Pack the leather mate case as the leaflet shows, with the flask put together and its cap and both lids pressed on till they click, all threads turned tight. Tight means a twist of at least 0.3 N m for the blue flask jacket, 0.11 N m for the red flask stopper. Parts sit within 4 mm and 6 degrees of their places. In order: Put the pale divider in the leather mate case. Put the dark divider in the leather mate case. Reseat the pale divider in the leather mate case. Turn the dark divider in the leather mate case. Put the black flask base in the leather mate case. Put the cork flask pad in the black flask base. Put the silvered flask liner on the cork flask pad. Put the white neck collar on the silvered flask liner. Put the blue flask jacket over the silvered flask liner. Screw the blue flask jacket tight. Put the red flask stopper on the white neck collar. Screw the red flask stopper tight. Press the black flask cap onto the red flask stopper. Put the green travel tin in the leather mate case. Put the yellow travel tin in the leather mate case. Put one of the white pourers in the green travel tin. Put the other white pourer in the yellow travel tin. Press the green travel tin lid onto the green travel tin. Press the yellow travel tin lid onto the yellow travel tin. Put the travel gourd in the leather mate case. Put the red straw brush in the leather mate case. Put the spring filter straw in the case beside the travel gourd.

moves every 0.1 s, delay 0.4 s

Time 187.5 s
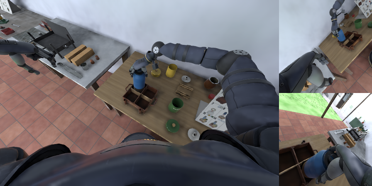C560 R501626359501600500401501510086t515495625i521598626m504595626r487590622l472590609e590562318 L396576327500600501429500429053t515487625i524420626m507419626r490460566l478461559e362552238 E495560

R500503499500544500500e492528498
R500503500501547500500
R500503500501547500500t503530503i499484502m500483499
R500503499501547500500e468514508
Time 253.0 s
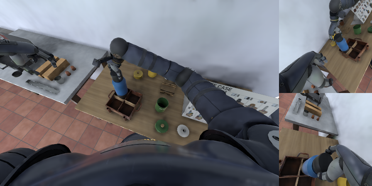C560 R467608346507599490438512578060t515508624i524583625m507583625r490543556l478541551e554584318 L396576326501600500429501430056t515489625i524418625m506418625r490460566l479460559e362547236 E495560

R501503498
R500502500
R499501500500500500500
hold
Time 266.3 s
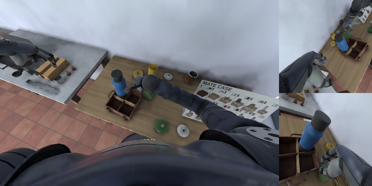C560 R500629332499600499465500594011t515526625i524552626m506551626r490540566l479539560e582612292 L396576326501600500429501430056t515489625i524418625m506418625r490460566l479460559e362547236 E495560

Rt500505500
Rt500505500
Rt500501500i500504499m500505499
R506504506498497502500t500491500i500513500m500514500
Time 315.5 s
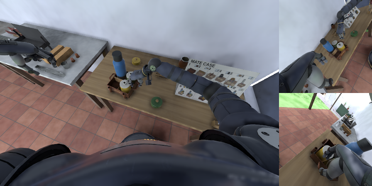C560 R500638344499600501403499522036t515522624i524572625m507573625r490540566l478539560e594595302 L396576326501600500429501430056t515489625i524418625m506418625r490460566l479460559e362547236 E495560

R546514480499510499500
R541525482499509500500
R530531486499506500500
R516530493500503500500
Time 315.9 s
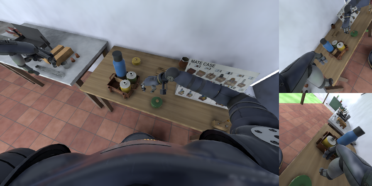C560 R522640334499600501407499538036t515522624i524572625m507573625r490540566l478539560e614591286 L396576326501600500429501430056t515489625i524418625m506418625r490460566l479460559e362547236 E495560

R506522498i500501500
R501511500500500499500
hold
R500501499
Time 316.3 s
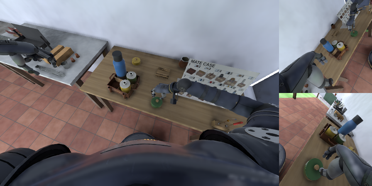C560 R535650328499600500411499547036t515522624i524572625m507573625r490540566l478539560e622588276 L396576326501600500429501430056t515489625i524418625m506418625r490460566l479460559e362547236 E495560

hold
hold
R500508501
R500515501
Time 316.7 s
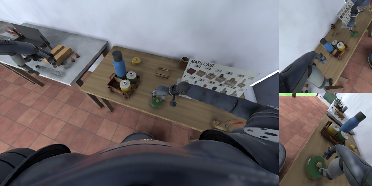C560 R536654328500600500412500547036t515522624i524573625m507573625r490540566l478539560e623589274 L396576326501600500429501430056t515489625i524418625m506418625r490460566l479460559e362547236 E495560

R500519500499501500500
R500520500
R501517500500500500500
R500512500
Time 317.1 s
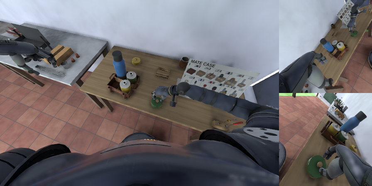C560 R536656328500600500412500547036t515522624i524573625m507573625r490540566l478539560e622590274 L396576326501600500429501430056t515489625i524418625m506418625r490460566l479460559e362547236 E495560

R500507500
hold
hold
Rt500504500i500496500m500496500
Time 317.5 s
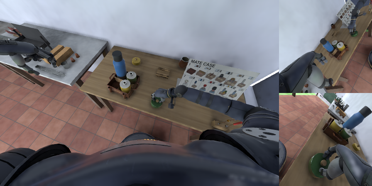C560 R536663328500600500412500547036t515522624i524573625m507573625r490540566l478539560e620593274 L396576326501600500429501430056t515489625i524418625m506418625r490460566l479460559e362547236 E495560

Rt500505500
Ri500496500m500496500
Rt500504500i500496500m500496500
Rt500504500i500496500m500496500
Rt500504500i500496500m500496500
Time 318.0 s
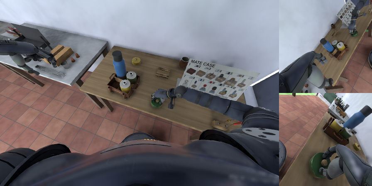C560 R536664328500600500412500547032t515524624i524571625m507571625r490540566l478539560e620593274 L396576326501600500429501430056t515489625i524418625m506418625r490460566l479460559e362547236 E495560

Rt500504500i500495500m500496500
Rt500504500i500495500m500496500
Rt500499500i500495500m500495500
Rt500505498i499498499m500498499r500500499l501500499
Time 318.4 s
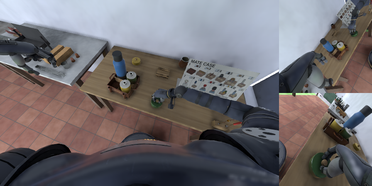C560 R536664328500600500412500547021t515529624i524565625m506565625r490540566l478539560e620593274 L396576326501600500429501430056t515489625i524418625m506418625r490460566l479460559e362547236 E495560

Rt501513496i499497498m499497498r500500497l501500497
Rt502519494i499495498m499495497
Ri499493498r500500497l501500497
Rt501515495m500493497r500500497
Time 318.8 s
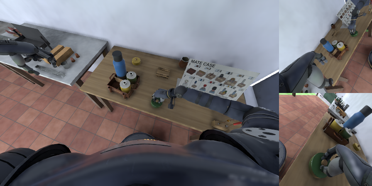C560 R536664328500600500412500547017t515529625i524561626m507562625r490540566l478539560e620593274 L396576326501600500429501430056t515489625i524418625m506418625r490460566l479460559e362547236 E495560

Ri499491497r500500497l501500498
Rr500500497l500500498
Rr500500497l500500498
R500499500
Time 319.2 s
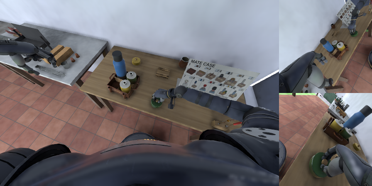C560 R536664328500600500412500547014t515533624i524562625m506562625r490540563l479539556e620593274 L396576326501600500429501430056t515489625i524418625m506418625r490460566l479460559e362547236 E495560

R499488500r500501498l500501498
R499475501
R498462502500501500500
R496454505500502500500r499501499l500501499
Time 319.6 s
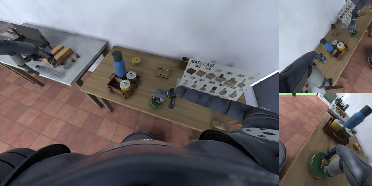C560 R536664328500600500412500547014t515533624i524562625m506562625r490540559l479539554e620593274 L396576326501600500429501430056t515489625i524418625m506418625r490460566l479460559e362547236 E495560

R491453509500504500500
R486454514500506500500e495491518
R480459520500508500500r500501499l500501499
R475465525500510500500
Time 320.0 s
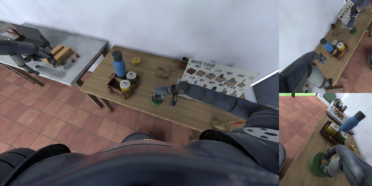C560 R535651329500600500412500548014t515533624i524562625m506562625r490541558l479540552e622590275 L396576326501600500429501430056t515489625i524418625m506418625r490460566l479460559e362547236 E495560

R470474529500512500500
R467481533500514500500
R465490536501515500500
R464496536501516501500
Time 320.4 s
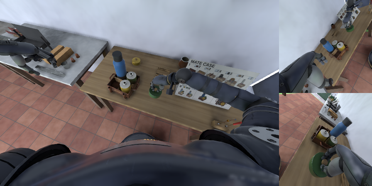C560 R528632336500600500418500557014t515533624i524562625m506562625r490542556l478542551e620587282 L396576326501600500429501430056t515489625i524418625m506418625r490460566l479460559e362547236 E495560

R463500536500516501500
R463503536501515500500
R464504536501515500500
R464505536501516500500
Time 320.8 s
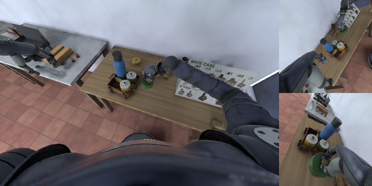C560 R514625350500600500432500573014t515533624i524562625m506562625r490542556l478542551e604592296 L396576326501600500429501430056t515489625i524418625m506418625r490460566l479460559e362547236 E495560

R465507536501515500500e451495518
R467509533501513500500
R478514523501510500500
R488517512501505500500
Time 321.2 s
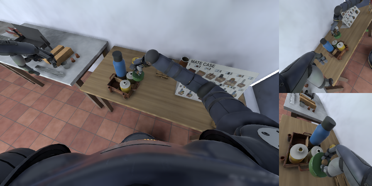C560 R498625366499600500451500587014t515533624i524562625m506562625r490542556l478542551e583596307 L396576326501600500429501430056t515489625i524418625m506418625r490460566l479460559e362547236 E495560

R497512505501502500500
R500505501
hold
hold
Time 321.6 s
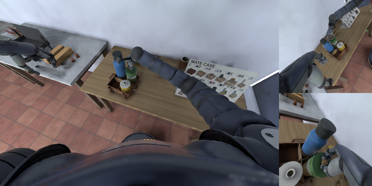C560 R485630379499600500468500595014t515533624i524562625m506562625r490542556l478542551e562594313 L396577326501600500429501430056t515489625i524418625m506418625r490460566l479460559e363547236 E495560

R501505497503500501500
R501509493506500502500
R502511492507500503500
R502511493507500503500
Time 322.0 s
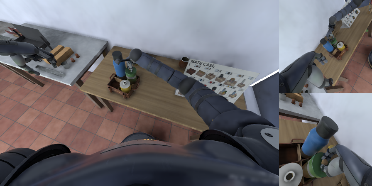C560 R485631379499600501468499595014t515533624i524562625m506562625r490542556l478542551e561595313 L396576326501600500429501430056t515489625i524418625m506418625r490460566l479460559e362547236 E495560

R502511496
R500508499
R499505502501500500500
R498503504500500500500
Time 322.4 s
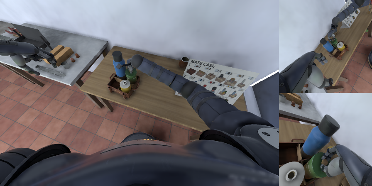C560 R485635377496599509469490594014t515533624i524562625m506562625r490542556l478542551e564598310 L396576326501600500429501430056t515489625i524418625m506418625r490460566l479460559e362547236 E495560

R499502505497500499500
R499502505494500498500
R498503505493500497500
R499505504493500497500
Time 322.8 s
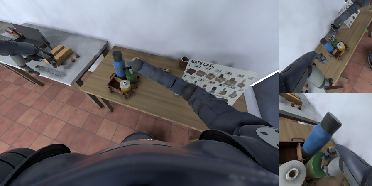C560 R485638377495599512469488594014t515533624i524562625m506562625r490542556l478542551e565601308 L396576326501600500429501430056t515489625i524418625m506418625r490460566l479460559e362547236 E495560

R499505502495500499500
R500505500
hold
hold
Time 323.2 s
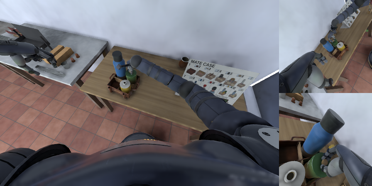C560 R485639379499600503468497595014t515533624i524562625m506562625r490542556l478542551e562598310 L396576326501600500429501430056t515489625i524418625m506418625r490460566l479460559e362547236 E495560

hold
hold
R501507500
R501512500
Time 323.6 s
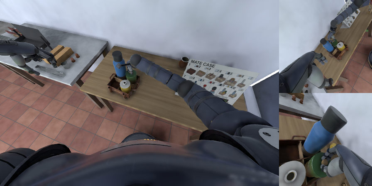C560 R485640379499600500468500595014t515533624i524562625m506562625r490542556l478542551e560598311 L396576326501600500429501430056t515489625i524418625m506418625r490460566l479460559e362547236 E495560

R501516499
R501520500
R501520500
R501519500
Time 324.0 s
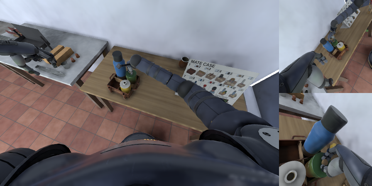C560 R484640379499600501468499595014t515533623i524561625m506562624r490542556l478542551e560598311 L396576326501600500429501430056t515489625i524418625m506418625r490460566l479460559e362547237 E495560

R501513500e502500501
R501507500
R501499500
R501492500
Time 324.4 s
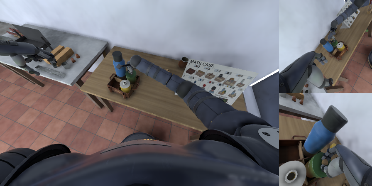C560 R484641380498600501468498595014t515533623i524561625m506562624r490542556l478542551e559598312 L396576327501600500429501430056t515489625i524418625m506418625r490460566l479460559e362547237 E495560

R501486500
R500485500
R500491500
hold
